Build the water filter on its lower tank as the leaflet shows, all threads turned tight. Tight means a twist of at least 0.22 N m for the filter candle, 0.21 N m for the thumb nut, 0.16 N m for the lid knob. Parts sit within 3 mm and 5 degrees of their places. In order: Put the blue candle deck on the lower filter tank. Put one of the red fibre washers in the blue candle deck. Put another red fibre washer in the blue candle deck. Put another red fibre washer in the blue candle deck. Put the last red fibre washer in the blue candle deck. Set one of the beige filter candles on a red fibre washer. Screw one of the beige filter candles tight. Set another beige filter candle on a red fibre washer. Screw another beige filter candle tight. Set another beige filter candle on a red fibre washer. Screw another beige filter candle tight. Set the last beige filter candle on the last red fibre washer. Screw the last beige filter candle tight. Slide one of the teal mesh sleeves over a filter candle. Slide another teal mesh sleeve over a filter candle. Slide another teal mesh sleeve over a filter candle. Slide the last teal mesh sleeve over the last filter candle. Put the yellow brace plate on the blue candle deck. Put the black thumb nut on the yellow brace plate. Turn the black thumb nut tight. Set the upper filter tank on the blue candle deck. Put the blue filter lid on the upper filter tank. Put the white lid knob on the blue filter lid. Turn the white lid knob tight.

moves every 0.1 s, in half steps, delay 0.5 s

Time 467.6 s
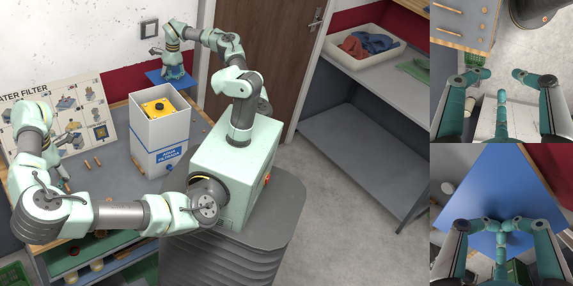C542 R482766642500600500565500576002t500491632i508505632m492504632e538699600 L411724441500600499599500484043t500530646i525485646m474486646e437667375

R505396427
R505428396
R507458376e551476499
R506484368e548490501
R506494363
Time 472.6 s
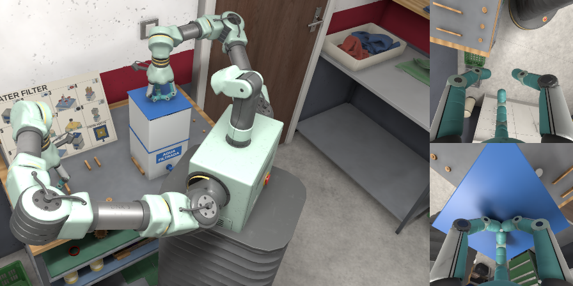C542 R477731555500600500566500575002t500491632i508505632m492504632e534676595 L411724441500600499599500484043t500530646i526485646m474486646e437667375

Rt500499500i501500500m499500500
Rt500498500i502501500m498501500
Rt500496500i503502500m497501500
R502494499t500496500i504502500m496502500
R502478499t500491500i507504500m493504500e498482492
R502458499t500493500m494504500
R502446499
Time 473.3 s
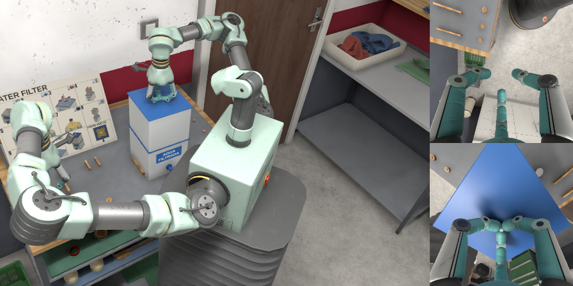C542 R477732555500600500567500574005t500490633i509505633m491505633e534677595 L411724441500600499599500484043t500530646i525485646m474486646e437667375

R503448498
R503464498
hold
hold
hold
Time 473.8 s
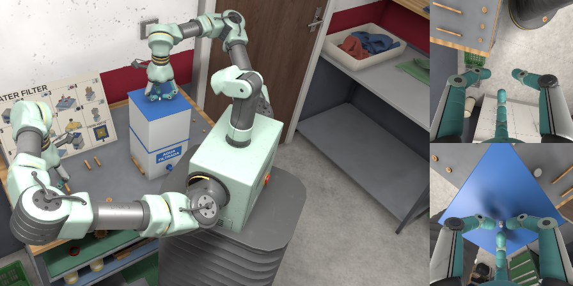C542 R476729555500600500567500574020t500481632i515509633m485508632e535674594 L411724441500600499599500484043t500530646i525485646m474486646e437668375

hold
hold
Rt500498502i502502502m498502502
Rt500485511i514508511m486508511
Rt500466516i533519516m467519516
Rt500450512i546527512m454527512
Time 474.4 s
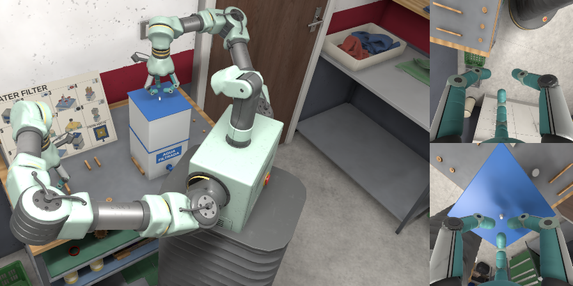C542 R476722555500600500567500574024t500480632i517510633m483510632e535671593 L411724441500600499599500484043t500530646i526485646m474486646e437668375

Rt500457504i541524503m459524503
Rt500470498
hold
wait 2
R498474515500498500500t500512500i493496500m508495500
R492456537498496501500t500513500i490494500m511493500
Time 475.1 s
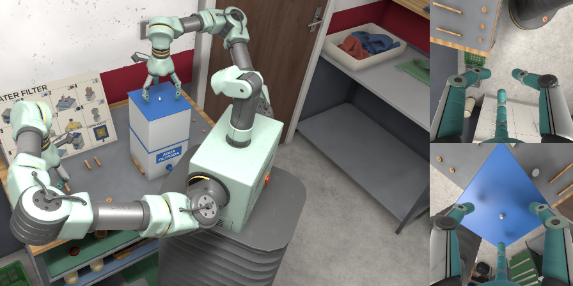C542 R477722555500600500567500574122t500432649i560535649m440535649e535671593 L411724441500600499599500484043t500530646i525485646m474486646e437668375

R481466573497492502500t500512500i490494500m510494500
R475496602497488502500t500507500i491495500m510494500
R469522622497486502500t500505500i491494500m510494500
R468532627497486502500t500505500i491494500m510494500
R469536626497486502500t500505500i491495500m510494500
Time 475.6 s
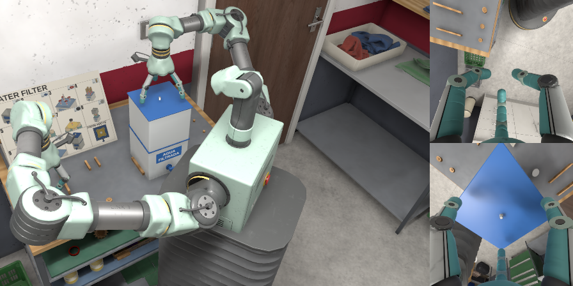C542 R476722555500600500567500575142t500421647i569540647m431540647e536670593 L411724441500600499599500484043t500530646i526485646m474486646e437668375

R470544619497486502500t500506500i490495500m510494500
R475562604497488502500t500507500i490495500m510494500
R479584588498490504500t500508500i490494500m510494500
R485606560t500509500i490494500m510494500
R492620537501496502500t500509500i490494500m511494500
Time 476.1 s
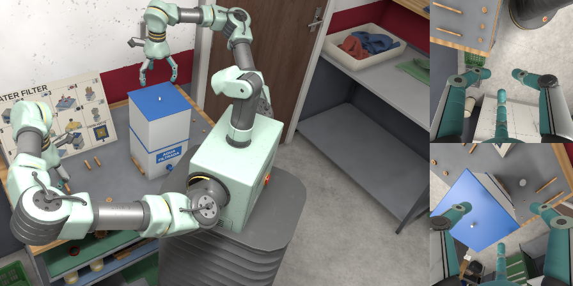C542 R470721577499600496560503580108t500436647i553530647m448530647e539672594 L411724441500600499599500484043t500530646i526485646m474486646e437668375

R498628515t500508500i489494500m510494500
R502630503t500511500i494496500m505498500
R502630496t500512500i495497500m504498500
R502630496t500512500i496498500
R502630496t500502499i495497499m505497499
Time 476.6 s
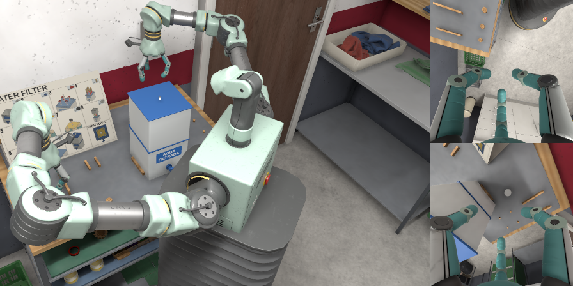C542 R464734599499600493553507584082t500445647i541524647m461522647e536681597 L411724441500600499599500484043t500530646i525485646m474486646e437668375

R503628498t500505498i490494497m509495497
R502610496t500503499i498499499m502499499
R502588499t500508498i495497498m505497498
R501550497t500501501i505503502m495503502
R503522498t500501501i504502501
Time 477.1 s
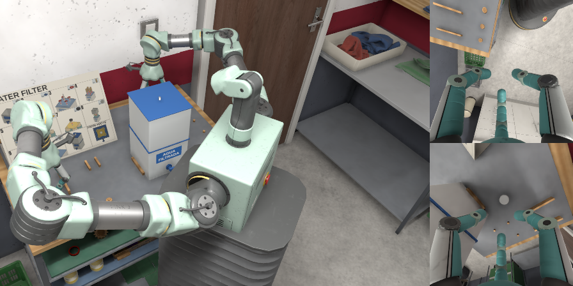C542 R464767602499600493552506585053t500463647i529517647m472516647e534696599 L411724441500600499599500484043t500530646i525485646m474486646e437667375

hold
hold
hold
hold
hold
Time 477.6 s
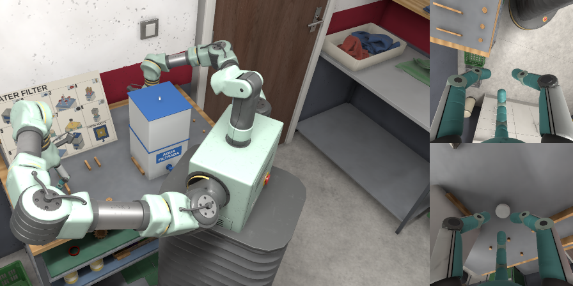C542 R464790602499600493552506585039t500470645i523513645m478513645e531708599 L411724441500600499599500484043t500530646i525485646m474486646e437668375

R499496498
hold
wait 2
R499518498
R499538498m501499500
R499546498t500504499i495497499m506497498
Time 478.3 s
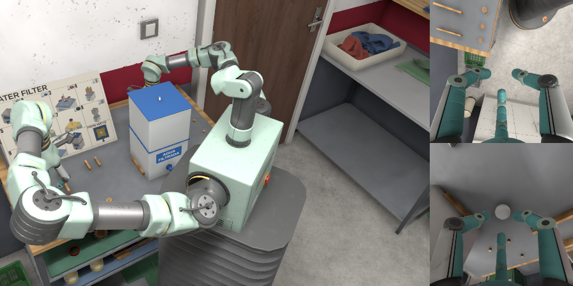C542 R464791602498600493552506585047t500469647i527515646m473516647e532708599 L411724441500600499599500484043t500530646i525485646m474486646e437667375

R501538497t500501500i500501500m501499500
R499530498499500503500t500504499i495498499m505497499
R502526499t500503501i498499501m502499501
R502516499t500509500i492495500m503498500
Rt500504501i497498501m503498501
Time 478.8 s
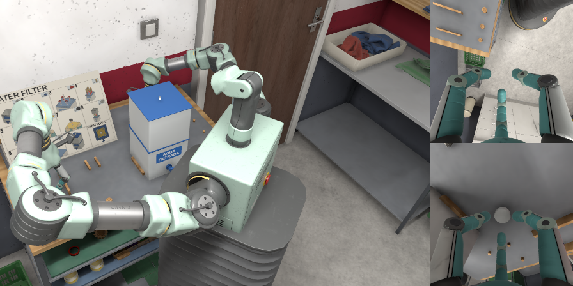C542 R463795602499600493552506585046t500469647i527515646m473516647e530710598 L411724441500600499599500484043t500530646i526485646m474486646e437667375

Rt500505500i496497500m504498500
Rt500502499i498499499m502499499
Rt500506498i493496497m506496497
R502494499t500507497i491495496m508495496
R502468499500492500500
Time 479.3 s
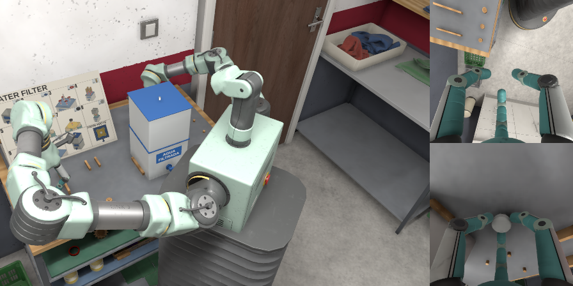C542 R463802602498600493552507585035t500475647i522513646m478513646e529714598 L411724441500600499599500484043t500530646i525485646m474486646e437667375

R503436498501484502500e500462504
R503400498501474502500
R502382496501468502500
R501370497501466502500
R502370499501464502500
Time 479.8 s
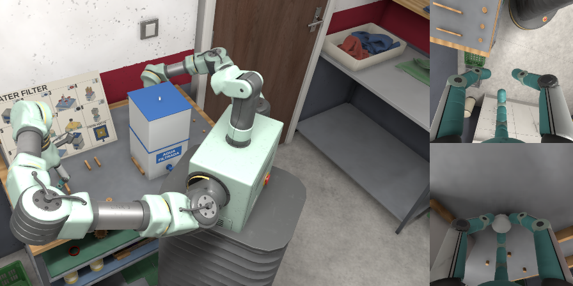C542 R463802602498600493552507585030t500478647i520512646m479512646e529714598 L411724441500600499599500484043t500530646i525485646m474486646e437668375

R502368499501464502500t500507497i491494496m509495496
R502368499501464502500t500506498i492494497m508496497
R502368496501464502500
R502370496501464502500t500507497i491494496m509495496
R502370496501464502500t500506497i492495496m507495497
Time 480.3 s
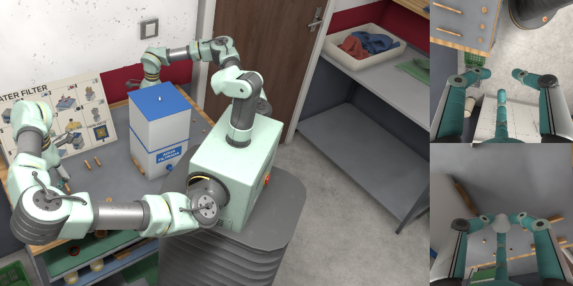C542 R463779602497600493532507594030t500478646i520512646m479512646e532703599 L411724441500600499599500484043t500530646i526485646m474486646e437668375

R503370493501464502500
R506372480501458502500
R513380459503450501500
R519396432502444499500
R526416409503438498500
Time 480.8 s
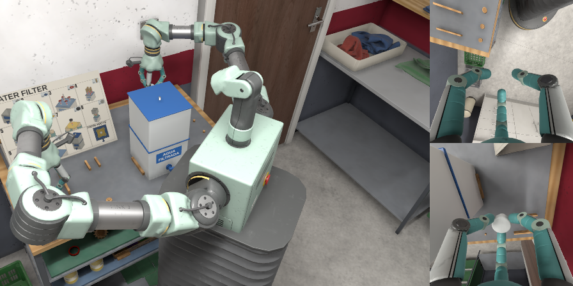C542 R463753602497600494507507600030t500478647i520512647m480512646e535688598 L411724441500600499599500484043t500530646i525485646m474486646e437668375

R530440392502438496500
R533456381502436496500
R534466379501438495500
R534470379501438495500t500508497i491494496m509495496
R534476383501438495500t500509497i490494496m510495496
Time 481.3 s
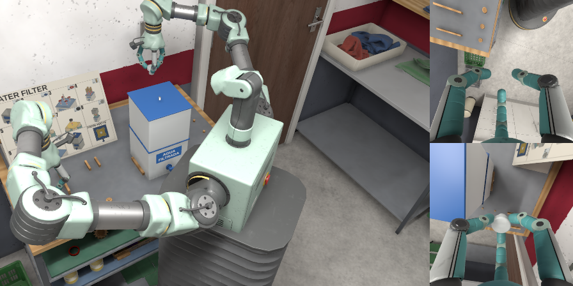C542 R465724594499600494468505595030t500477646i520511646m479512646e536674594 L411724441500600499599500484043t500530646i525485646m474486646e437668375

R532486391500440496500i489493495m511494495
R524510420498450497500
R515532451496464498500
R508532479497480499500t500509496
R504518495t500506497i492495496m507496497
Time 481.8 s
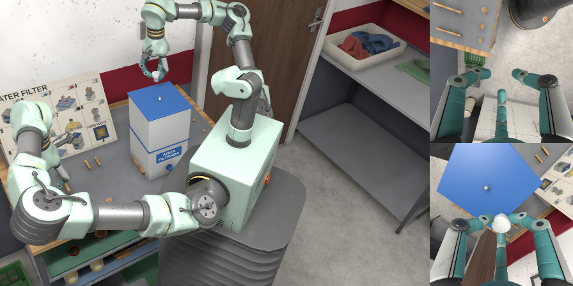C542 R472715571504600497431505572030t500477646i520511646m479512646e538665591 L411724441500600499599500484043t500530646i526485646m474486646e437668375

hold
Rt500506498
R503498498500500500500
hold
R503502498
